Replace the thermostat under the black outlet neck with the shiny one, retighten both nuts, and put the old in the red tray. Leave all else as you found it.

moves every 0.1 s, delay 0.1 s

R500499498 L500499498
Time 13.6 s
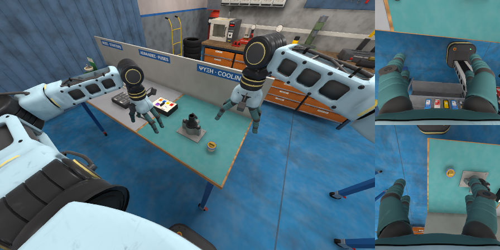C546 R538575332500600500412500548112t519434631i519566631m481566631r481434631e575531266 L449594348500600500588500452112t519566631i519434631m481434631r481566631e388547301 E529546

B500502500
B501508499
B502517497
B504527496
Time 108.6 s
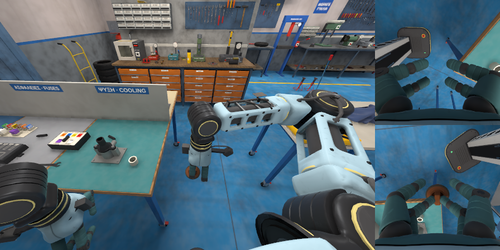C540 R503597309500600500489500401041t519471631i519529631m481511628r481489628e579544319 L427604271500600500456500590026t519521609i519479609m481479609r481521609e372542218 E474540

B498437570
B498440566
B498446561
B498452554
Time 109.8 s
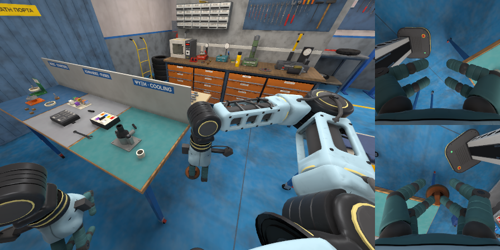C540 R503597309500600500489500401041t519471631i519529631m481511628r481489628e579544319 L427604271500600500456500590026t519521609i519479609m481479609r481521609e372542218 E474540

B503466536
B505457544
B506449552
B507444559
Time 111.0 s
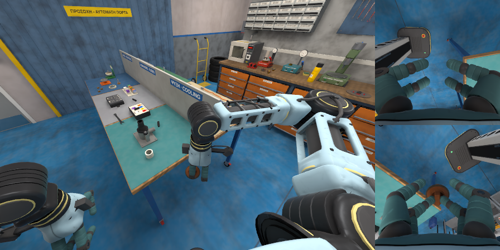C540 R503597309500600500489500401041t519471631i519529631m481511628r481489628e578544318 L426604271500600500456500590026t519521609i519479609m481479609r481521609e371542218 E474540

B506451552
B505458544
B504466536
B502474528
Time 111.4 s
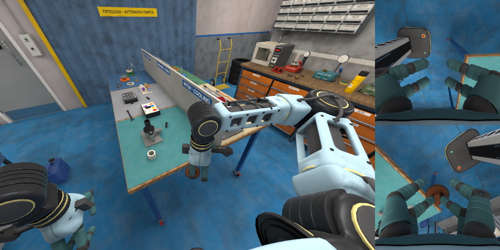C540 R503597308500600500489500401041t519471631i519529631m481511628r481489628e578544318 L426604271499600500456500590026t519521609i519479609m481479609r481521609e371542217 E474540

B501484518
B500493508
B500496501
B500493499
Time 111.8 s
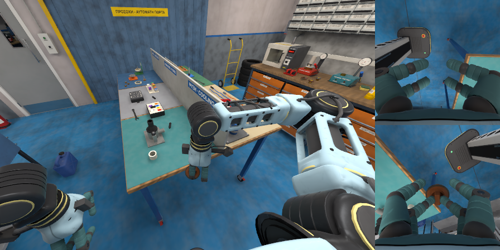C540 R503597308500600500489500401041t519471631i519529631m481511628r481489628e578544318 L426604270499600500456500590026t519521609i519479609m481479609r481521609e371542217 E474540

B501486500
B501480500
B501474500
B501468500
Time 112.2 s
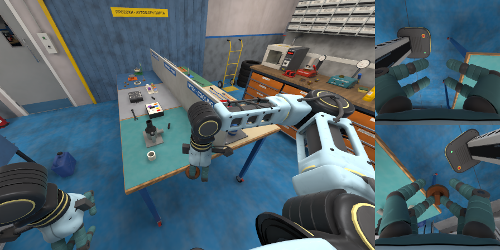C540 R504597309500600500489500401041t519471631i519529631m481511628r481489628e580544319 L427604271500600500456500590026t519521609i519479609m481479609r481521609e373542219 E474540

B501463501
B501458501
B501454501
B501449501
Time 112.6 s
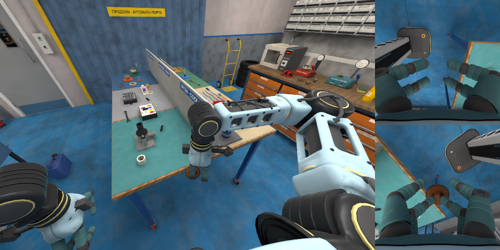C540 R503597309500600500489500401041t519471631i519529631m481511628r481489628e579544318 L427604271500600500456500590026t519521609i519479609m481479609r481521609e373542218 E474540

B502445501
B502441501
B502438501
B502435501
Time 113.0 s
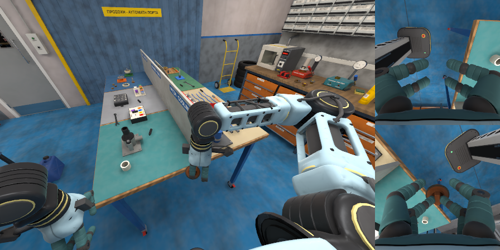C540 R503597309500600500489500401041t519471631i519529631m481511628r481489628e579544319 L427604271500600500456500590026t519521609i519479609m481479609r481521609e372542218 E474540

B502433501
B502431501
B502429501
B502428501
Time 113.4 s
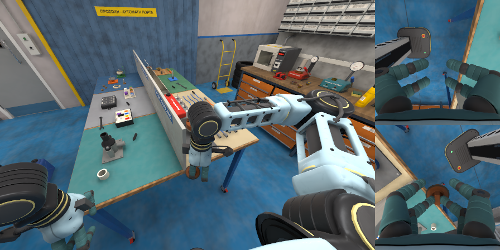C540 R503597309500600500489500401041t519471631i519529631m481511628r481489628e579544318 L427604271500600500456500590026t519521609i519479609m481479609r481521609e372542218 E474540

B502428501
B502428501
B502429501
B502430501
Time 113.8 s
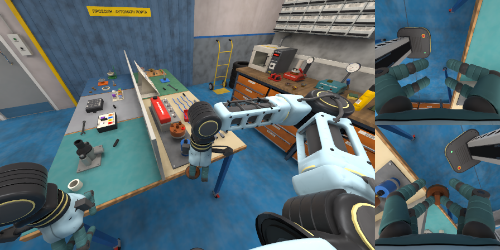C540 R503597308500600500489500401041t519471631i519529631m481511628r481489628e579544318 L427604271500600500456500590026t519521609i519479609m481479609r481521609e372542218 E474540

B502432501
B502434501
B502436501
B502439501
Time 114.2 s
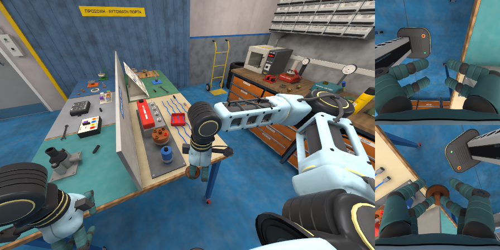C540 R503597308500600500489500401041t519471631i519529631m481511628r481489628e579544318 L427604271500600500456500590026t519521609i519479609m481479609r481521609e372542218 E474540

B502442501
B502447501
B501451501
B501455501
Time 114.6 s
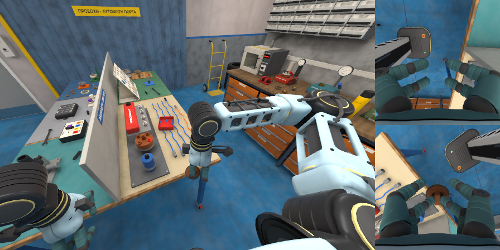C540 R503597308500600500489500401041t519471631i519529631m481511628r481489628e578544318 L427604271499600500456500590026t519521609i519479609m481479609r481521609e372542217 E474540

B501460501
B501465501
B501471500
B501476500
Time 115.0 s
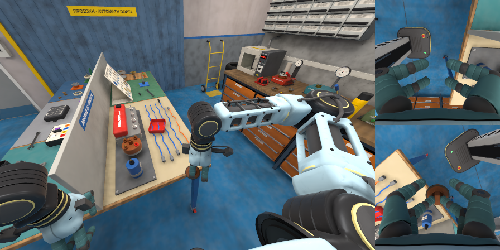C540 R503597308500600500489500401041t519471631i519529631m481511628r481489628e578544318 L427604271499600500456500590026t519521609i519479609m481479609r481521609e371542217 E474540

B501483500
B500488501
hold
hold
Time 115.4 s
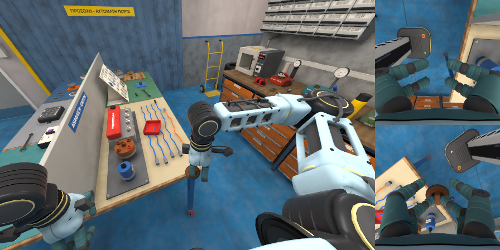C540 R503597308500600500489500401041t519471631i519529631m481511628r481489628e578544318 L426604270499600500456500590026t519521609i519479609m481479609r481521609e371542217 E474540

hold
hold
hold
hold
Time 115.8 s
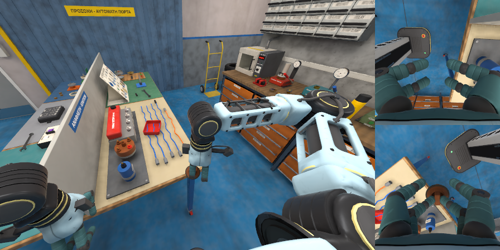C540 R503597309500600500489500401041t519471631i519529631m481511628r481489628e579544318 L427604271500600500456500590026t519521609i519479609m481479609r481521609e372542218 E474540

hold
hold
hold
B500500501
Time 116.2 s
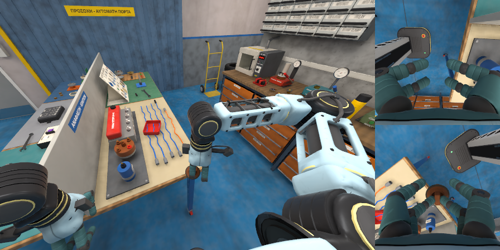C540 R503597308500600500489500401041t519471631i519529631m481511628r481489628e579544318 L427604271500600500456500590026t519521609i519479609m481479609r481521609e372542218 E474540

B502498508
B504494519
B507490532
B510487544
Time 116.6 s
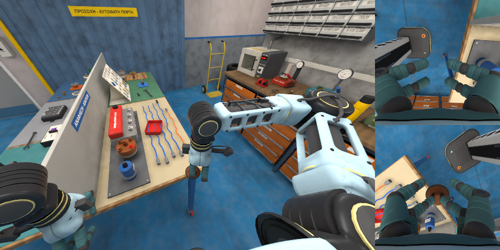C540 R503597309500600500489500401041t519471631i519529631m481511628r481489628e579544319 L427604271500600500456499590026t519521609i519479609m481479609r481521609e372542218 E474540

B513485554
B515483563
B516481571
B518479577
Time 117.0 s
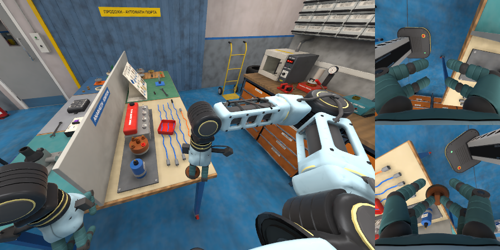C540 R503597309500600500489500401041t519471631i519529631m481511628r481489628e579544318 L427604271500600500456500590026t519521609i519479609m481479609r481521609e372542218 E474540

B519477581
B519477582
B519477582
B519478579
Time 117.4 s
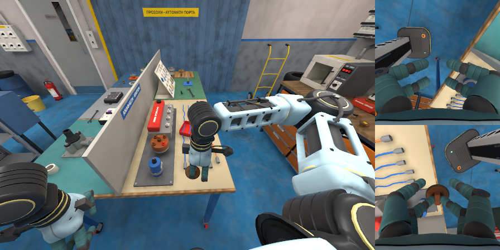C540 R503597309500600500489500401041t519471631i519529631m481511628r481489628e579544318 L427604271500600500456500590026t519521609i519479609m481479609r481521609e372542218 E474540

B518479575
B516481569
B514484561
B512486552
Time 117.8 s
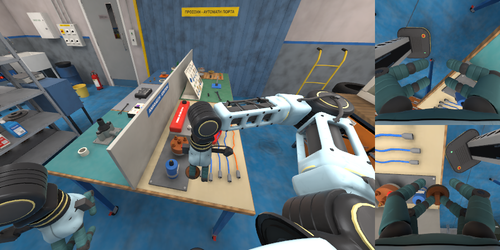C540 R503597308500600500489500401041t519471631i519529631m481511628r481489628e579544318 L427604271500600500456500590026t519521609i519479609m481479609r481521609e372542217 E474540

B509489541
B506491529
B503495516
hold
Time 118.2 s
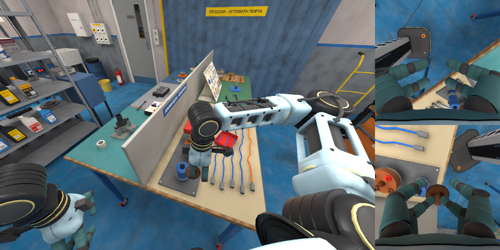C540 R503597308500600500489500401041t519471631i519529631m481511628r481489628e579544318 L427604270500600500456500590026t519521609i519479609m481479609r481521609e372542217 E474540

hold
hold
hold
hold
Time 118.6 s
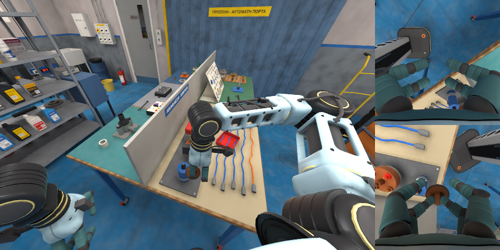C540 R503597308500600500489500401041t519471631i519529631m481511628r481489628e579544318 L427604271500600500456499590026t519521609i519479609m481479609r481521609e372542218 E474540

hold
hold
hold
R514501516500502500500
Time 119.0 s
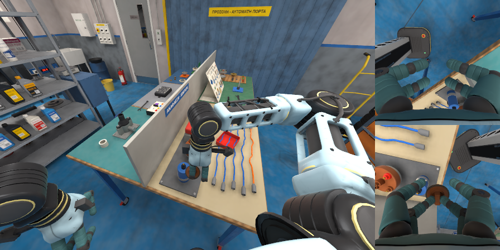C540 R503597308500600500489500401041t519471631i519529631m481511628r481489628e579544318 L427604271500600500456500590026t519521609i519479609m481479609r481521609e372542218 E474540

R528503534500505500500
R540504548500507500500
R544505551500508500500
R544505552501508500500
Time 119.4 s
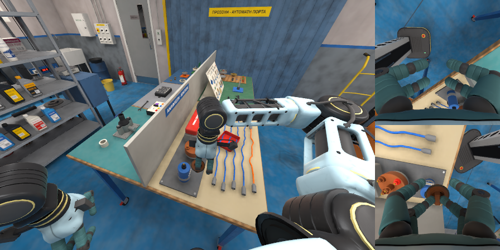C540 R510598318500600499485499401041t519471631i519529631m481511628r481489628e587546314 L427604271500600500456500590026t519521609i519479609m481479609r481521609e372542218 E474540

R543504552501508499500
R543504551501507499500
R543504551501507499500
R543504551501507499500
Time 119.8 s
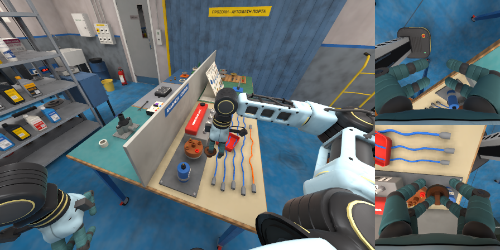C540 R524600336500600499476499403041t519471631i519529631m481511628r481489628e595550306 L427604271500600500456500590026t519521609i519479609m481479609r481521609e372542218 E474540

R543504552501508499500
R543504552501508499500
R542504552502508499500
R542504552502507499500e493497506
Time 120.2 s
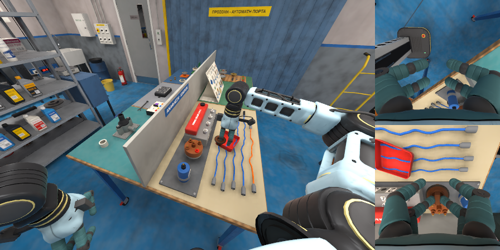C540 R539602353500600499467499406041t519471631i519529631m481511628r481489628e597551304 L427604271500600500456500590026t519521609i519479609m481479609r481521609e372542218 E474540

R542504552502507499500
R542504552501507500500
R541505551501508500500
R539507548501508499500
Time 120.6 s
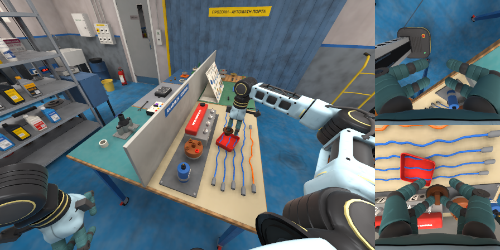C540 R553604372500600499459499409041t519471631i519529631m481511628r481489628e594550307 L427604271500600500456499590026t519521609i519479609m481479609r481521609e372542218 E474540

R535513543502507499500
R525528531
R515543518
R506550506501501499500e490512508
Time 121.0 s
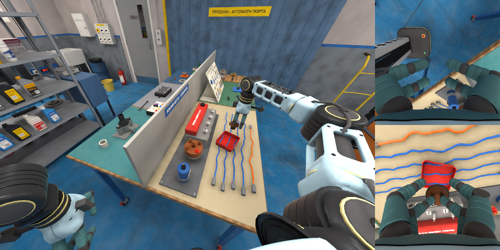C540 R565609387500600499452499412041t519471631i519529631m481511628r481489628e587551313 L427604271500600500456500590026t519521609i519479609m481479609r481521609e372542217 E474540

R502546501e492510505
R500531499
hold
hold
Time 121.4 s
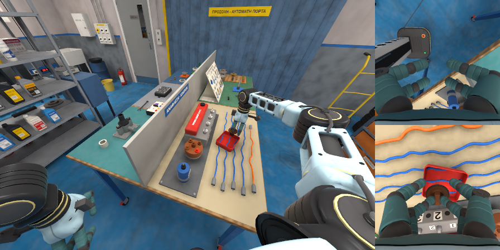C540 R567624389500600499451500413041t519471631i519529631m481511628r481489628e584555315 L427604270500600500456500590026t519521609i519479609m481479609r481521609e372542217 E474540

R499499498501500500500
hold
hold
R485506496
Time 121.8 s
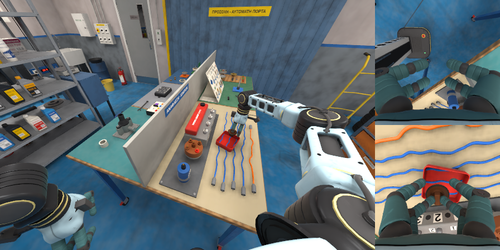C540 R567625389500600500451500413041t519471631i519529631m481511628r481489628e584555315 L427604271500600500456500590026t519521609i519479609m481479609r481521609e372542217 E474540

R473515495
R473526495
R484532497
R495529498
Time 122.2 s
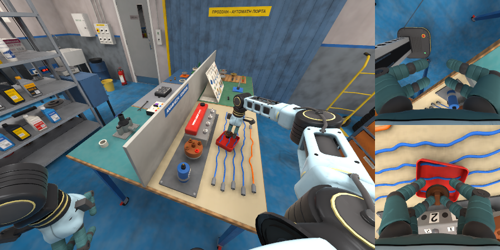C540 R560630388501600500451500413041t519471631i519529631m481511628r481489628e582557316 L427604271500600500456500590026t519521609i519479609m481479609r481521609e372542218 E474540

R500521498
R501510498
R500503498
hold
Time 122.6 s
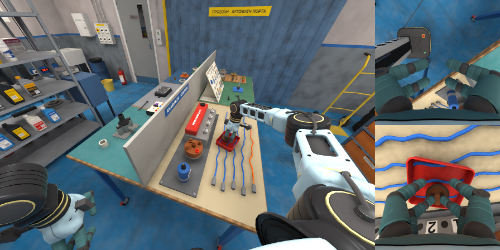C540 R559638388500600500451500413041t519471631i519529631m481511628r481489628e580560317 L427604270500600500456500590026t519521609i519479609m481479609r481521609e372542217 E474540

hold
hold
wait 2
Rm500491496r500509496
Rm500499500r500500499
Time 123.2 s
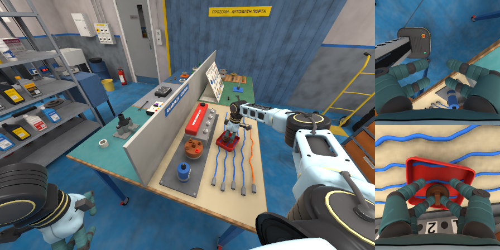C540 R559639388500600500451500413041t519471631i519529631m481511628r481488628e580560317 L427604271500600500456500590026t519521609i519479609m481479609r481521609e372542217 E474540

R499497499t500498500i500502500m500502500r500498500
R499494499t500495500i500505500m500504500r500496500
R500485498t500494500i500506500m500514501r500487501
R501476497t500498500i500502500m500517502r500483502
R502467493m500515502
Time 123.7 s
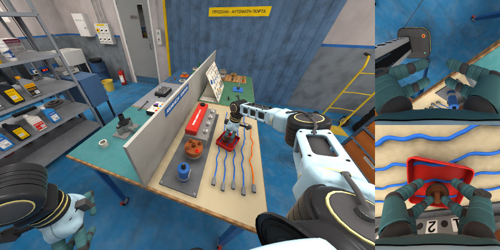C540 R559637388500600500451500413049t519467631i519532631m481517629r481483629e581559317 L427604271500600500456500590026t519521609i519479609m481479609r481521609e372542217 E474540

R505463488
R508460482t500501500i500499500
R510459477
R511457474
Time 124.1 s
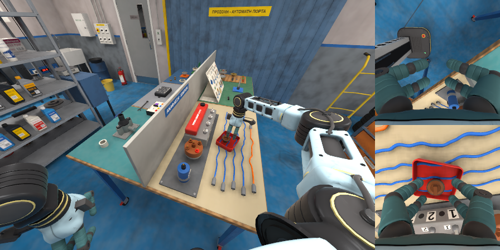C540 R561625385500600501451501413049t519467631i519533631m481531631r481469631e587555313 L427604270500600500456500590026t519521609i519479609m481479609r481521609e372542217 E474540

R511459474m500501500
R508471481r500499501
R505485490
R501495496r500499500
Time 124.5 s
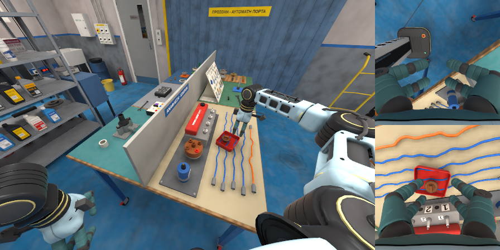C540 R564612377500600501451501413049t519468631i519533631m481531631r481469631e595553306 L427604271500600500456500590026t519521609i519479609m481479609r481521609e372542218 E474540

hold
hold
hold
R500499498
